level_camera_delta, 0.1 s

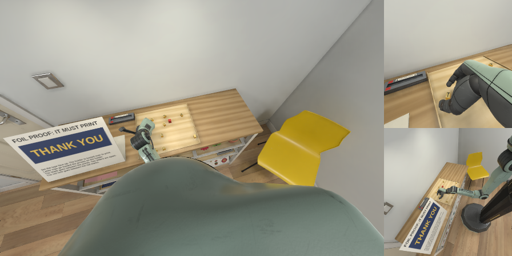R -332 725 441, -56 79 24, 41 2 91, 27, tips 20 24 149, 20 88 150, 8 52 89, -13 48 79. Base. Camera 791, 0 85 52, 100 0 0

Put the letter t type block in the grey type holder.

R499511499499505499499t500500500i500500500m499500500r500500500 B500500500
